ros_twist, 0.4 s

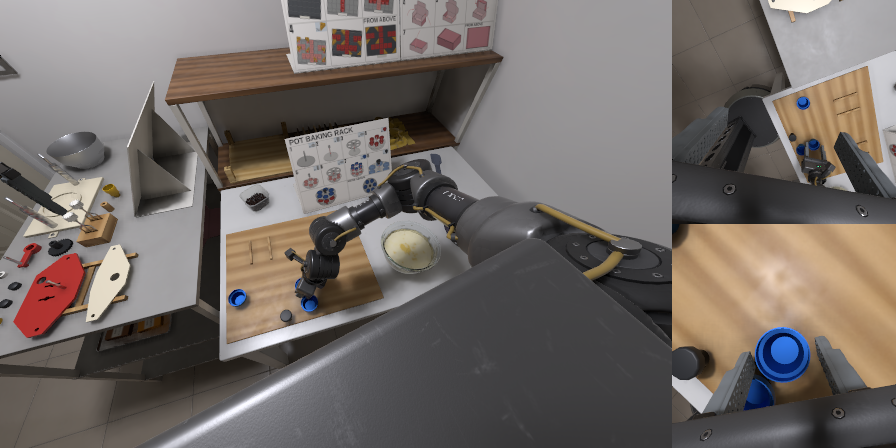R 407 -57 795, 24 25 -94, 71 -71 0, 63. L 460 301 1242, 0 0 -100, 72 -69 0, 110. Base. Head -26 54. Camera 116 -31 1511, 53 -25 -81, -43 -90 0

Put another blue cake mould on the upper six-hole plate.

right_twist: {linear: {x: -0.001, y: -0.002, z: -0.001}, angular: {x: -0.01, y: -0.02, z: 0.01}}
right_gripper: {position: 0.040}
left_twist: {linear: {x: 0.000, y: 0.000, z: 0.000}, angular: {x: 0.00, y: 0.00, z: 0.00}}
left_gripper: {position: 0.110}
cmd_vel: {linear: {x: 0.000, y: 0.000}, angular: {z: 0.000}}
head: {pan: 0.00, tilt: 0.00}
